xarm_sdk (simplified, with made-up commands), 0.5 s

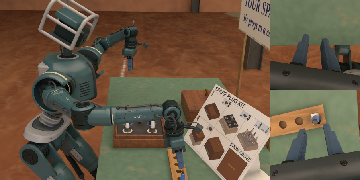R 610 -377 125, 20 5 -98, 24 -97 0, 31. L 234 391 210, 0 0 -100, 1 -100 0, 22. Base. Camera 698 -1513 841, -21 91 -36, 97 23 1
right.set_servo_cartesian([610.0, -377.4, 124.6, -179.8, -12.2, 14.1])
right.set_gripper_position(242)
left.set_servo_cartesian([233.7, 390.9, 210.3, -179.7, 0.2, 0.4])
left.set_gripper_position(170)
base.move(0.0, 0.0, 0.0)

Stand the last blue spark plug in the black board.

right.set_servo_cartesian([615.1, -376.2, 95.5, -179.6, -11.8, 13.6])
left.set_servo_cartesian([233.5, 390.9, 210.2, -179.7, 0.2, 0.4])
base.move(0.0, 0.1, 0.0)
